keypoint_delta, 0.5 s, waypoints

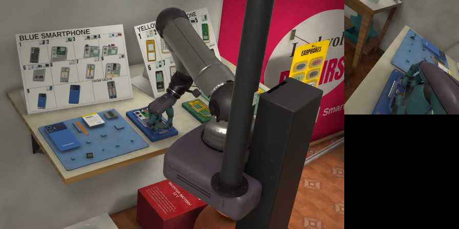R 28 1029 1536, 0 99 -11, -85 -6 -53, 12, tips 18 28 107, 18 65 108, 7 45 64, -10 42 57, -21 41 52. Base. Camera 1042, 4 53 85, 100 -7 0

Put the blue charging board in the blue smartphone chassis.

R501501500506500505490499495t499492501i499506500m500499504r500499504l500498502 B500500500
